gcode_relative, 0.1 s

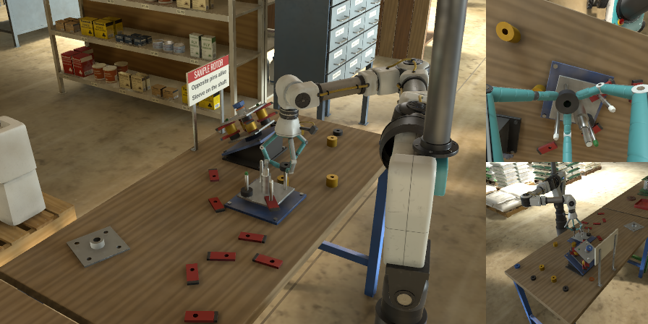R 408 -460 97, 2 4 -100, 50 86 5, 33, tips 0 -22 166, 20 12 167, -19 12 167. Base. Camera 44 1062 988, 28 -83 -48, -95 -31 -1

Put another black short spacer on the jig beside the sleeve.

G91 G1 X0.4 Y-0.2 Z-14.0 A0.0 B0.0 C0.0 S18.1
